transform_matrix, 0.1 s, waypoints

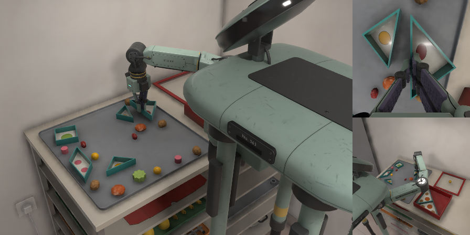R 774 -24 51, 0 0 -100, 5 -100 0, 2. Base. Camera -371 615 868, 68 -49 -55, -59 -81 -1
matrix: 0.999 0.049 0.000 0.774 0.049 -0.999 -0.001 -0.024 0.000 0.001 -1.000 0.051; gripper: 0.002
base: 0.000 0.000 0.000

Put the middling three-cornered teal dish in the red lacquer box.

matrix: 0.989 0.145 0.002 0.749 0.145 -0.990 0.002 -0.075 0.002 -0.001 -1.000 0.090; gripper: 0.000
